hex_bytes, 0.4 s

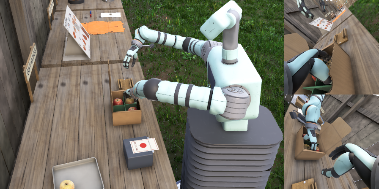R -62 827 1507, -15 97 -21, -57 -26 -78, 40, tips 13 13 104, 17 66 106, 3 66 105. L -54 968 1357, -6 98 18, 62 18 -76, 56, tips 13 -5 105, 18 -74 106, 3 -74 105. Base. Camera 1008, 0 56 83, 100 -1 0

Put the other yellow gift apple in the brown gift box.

8008008008008008007FB8008008008008008008008008007FD7F179D80080080042780081080080180D800800800800800800800
